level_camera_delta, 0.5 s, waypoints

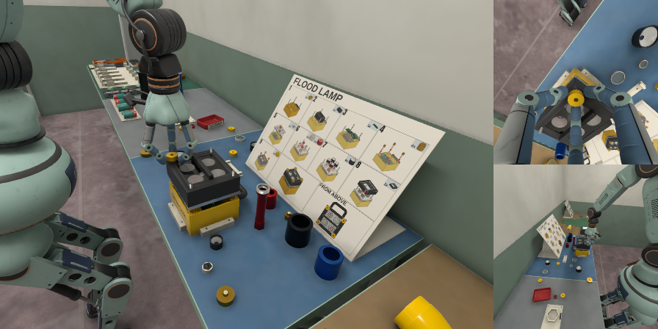R -152 320 531, 0 100 1, 75 0 66, 29, tips 0 -23 146, 20 11 147, -20 12 146. Base. Camera 459, 3 53 84, 100 -5 0

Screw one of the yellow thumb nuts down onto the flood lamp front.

R500500500500373498501t500500500i500500500m501500500 B500500500
